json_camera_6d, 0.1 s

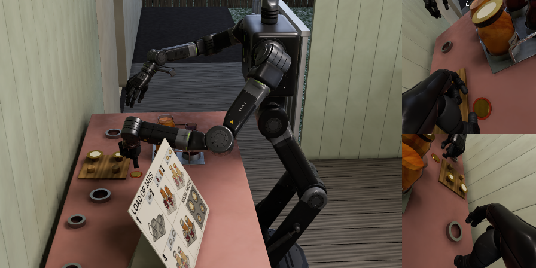R -289 -138 2292, -35 86 38, -38 25 -89, 66, tips 15 6 125, 24 87 126, 6 88 126, -10 40 66, -22 39 59. L -247 112 1979, -1 90 44, 24 43 -87, 23, tips 16 -20 110, 17 -73 110, 6 -44 73, -10 -40 65, -21 -39 59. Base. Camera 1026, 1 -90 -44
{"right": {"position": [-0.289, -0.138, 2.292], "rotation": [0.857, 0.455, -0.242, -0.382, 0.246, -0.891], "gripper": 0.066, "thumb": [0.015, 0.006, 0.125], "index": [0.024, 0.087, 0.126], "middle": [0.006, 0.088, 0.126], "ring": [-0.010, 0.040, 0.066], "little": [-0.022, 0.039, 0.059]}, "left": {"position": [-0.247, 0.112, 1.979], "rotation": [0.970, -0.100, 0.220, 0.242, 0.433, -0.869], "gripper": 0.023, "thumb": [0.016, -0.020, 0.110], "index": [0.017, -0.073, 0.110], "middle": [0.006, -0.044, 0.073], "ring": [-0.010, -0.040, 0.065], "little": [-0.021, -0.039, 0.059]}, "base": [0.000, 0.000, 0.000]}

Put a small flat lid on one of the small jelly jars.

{"right": {"position": [-0.289, -0.138, 2.293], "rotation": [0.857, 0.455, -0.242, -0.382, 0.246, -0.891], "gripper": 0.066, "thumb": [0.015, 0.005, 0.125], "index": [0.024, 0.088, 0.126], "middle": [0.006, 0.088, 0.126], "ring": [-0.010, 0.040, 0.066], "little": [-0.021, 0.039, 0.060]}, "left": {"position": [-0.247, 0.112, 1.979], "rotation": [0.970, -0.100, 0.220, 0.242, 0.433, -0.869], "gripper": 0.029, "thumb": [0.016, -0.016, 0.107], "index": [0.016, -0.077, 0.107], "middle": [0.006, -0.044, 0.075], "ring": [-0.009, -0.040, 0.066], "little": [-0.021, -0.039, 0.060]}, "base": [0.000, 0.000, 0.000]}
